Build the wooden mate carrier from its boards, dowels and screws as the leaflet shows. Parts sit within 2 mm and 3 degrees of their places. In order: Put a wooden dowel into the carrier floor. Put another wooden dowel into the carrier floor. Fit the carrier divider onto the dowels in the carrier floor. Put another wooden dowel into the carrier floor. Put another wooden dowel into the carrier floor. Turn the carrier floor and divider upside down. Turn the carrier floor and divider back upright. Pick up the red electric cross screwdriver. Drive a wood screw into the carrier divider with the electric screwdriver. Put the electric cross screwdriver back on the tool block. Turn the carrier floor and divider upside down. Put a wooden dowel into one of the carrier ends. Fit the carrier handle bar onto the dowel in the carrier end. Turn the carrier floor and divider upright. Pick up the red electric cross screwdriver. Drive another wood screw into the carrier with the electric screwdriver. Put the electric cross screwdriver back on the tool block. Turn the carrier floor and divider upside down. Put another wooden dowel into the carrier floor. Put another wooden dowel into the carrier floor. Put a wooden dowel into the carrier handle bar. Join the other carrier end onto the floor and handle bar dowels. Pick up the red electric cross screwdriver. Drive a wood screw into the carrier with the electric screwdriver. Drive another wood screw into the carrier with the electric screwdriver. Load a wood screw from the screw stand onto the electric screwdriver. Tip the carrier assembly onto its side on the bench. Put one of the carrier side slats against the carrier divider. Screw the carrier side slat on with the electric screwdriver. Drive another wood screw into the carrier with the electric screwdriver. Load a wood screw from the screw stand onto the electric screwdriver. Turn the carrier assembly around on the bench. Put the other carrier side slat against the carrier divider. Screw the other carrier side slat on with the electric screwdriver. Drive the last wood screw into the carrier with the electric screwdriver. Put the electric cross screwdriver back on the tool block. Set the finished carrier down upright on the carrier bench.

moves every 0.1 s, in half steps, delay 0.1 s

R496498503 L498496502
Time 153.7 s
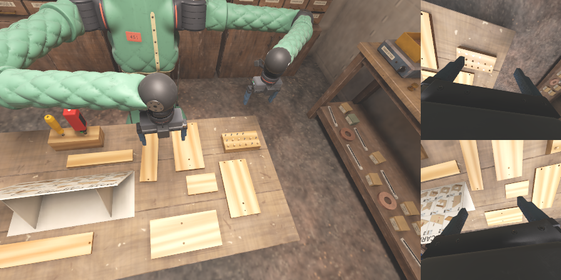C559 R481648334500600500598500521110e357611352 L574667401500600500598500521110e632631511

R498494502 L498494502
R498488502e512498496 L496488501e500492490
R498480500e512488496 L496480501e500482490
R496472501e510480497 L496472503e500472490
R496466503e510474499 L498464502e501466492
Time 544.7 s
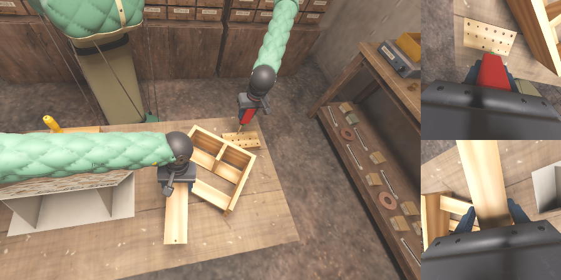C559 R498674306505598479401502486069e381577288 L561674384500600500402500482042e590586503

R575482582493438495500e573492513
R569486585493438495500
R568488591493438495500 L496504503
R562494592491440495500 L496484503
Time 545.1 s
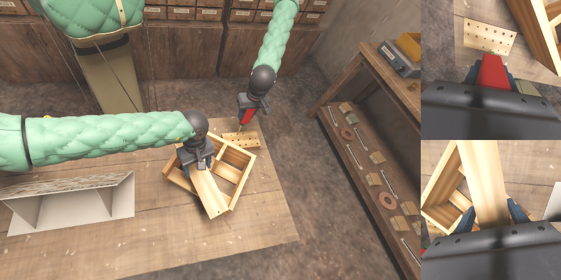C559 R514671323517596480417504444069e395575291 L561674384500600500402500482042e590586503

R559500594489440494500 L496460501
R550508590491446493500e568506524 L498422498
R536514580493458495500e560510523 L495396493
R520526556495474497500e548520521 L495384468
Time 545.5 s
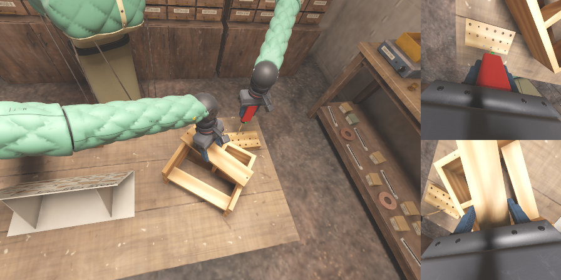C559 R526672341528594483446501416069e407574295 L561665384500600500402500482042e591582504

R509536535498488498500 L495386442
R502538512 L497394413e506480408
R498530502 L499404397e505480396
R498516498 L499412389e499482385
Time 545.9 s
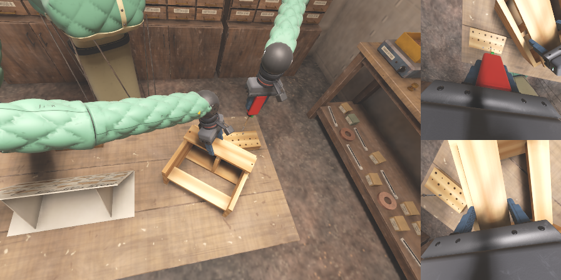C559 R529680347530594484453500412069e411579297 L561644371500600500402500482042e592577490

L501416389e495484384
L499424389e491480384
L498430391
L499444399
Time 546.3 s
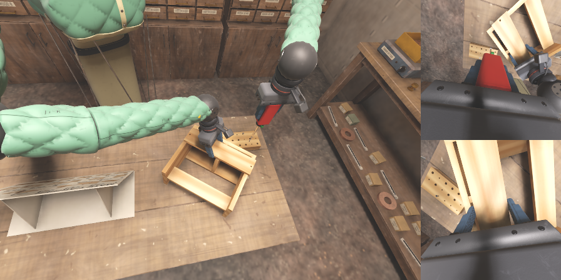C559 R529681347530594484453500412069e411580297 L562628347500600500402500482042e591572468

L499468413
L499502437
L498526460
L498536484
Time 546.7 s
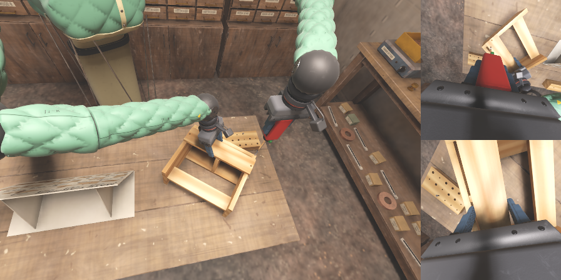C559 R529681347530594484453500412069e412580297 L562625331500600500402500482042e588572455

L497530496
L496514503
hold
hold
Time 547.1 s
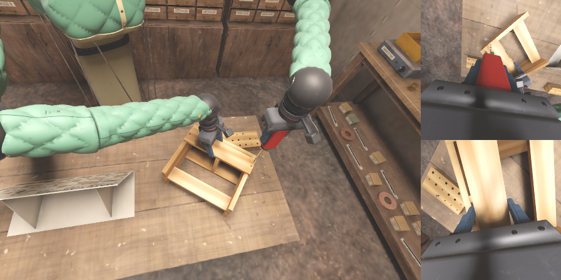C559 R529681347530594484453500412069e411579297 L562631330500600500402500482042e588574454

hold
hold
hold
R496496503
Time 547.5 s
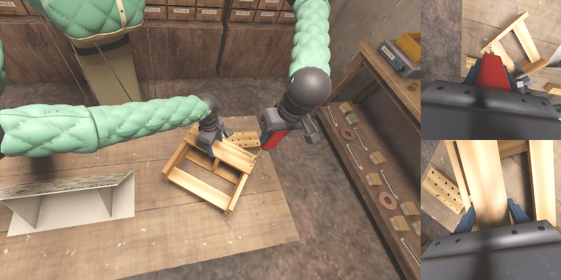C559 R529681347530594484453500412069e411580297 L562631330500600500402500482042e588574454

R494496501 L496494501
hold
hold
hold
